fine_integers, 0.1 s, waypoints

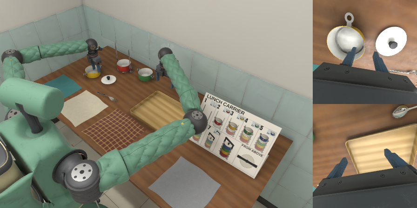R 878 41 949, 0 0 -100, 0 -100 0, 110. L 754 617 856, 1 0 -100, 0 -100 0, 50. Base. Camera -102 -771 1931, 55 49 -68, 67 -75 -1
87834,4077,94895,31392,-4,-15,11000,75389,61661,85623,31381,-44,80,5024,0,0,0

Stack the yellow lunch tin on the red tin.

87779,4109,94941,31403,-4,-1,11000,75441,61705,84799,31380,-44,85,5024,36,-28,5
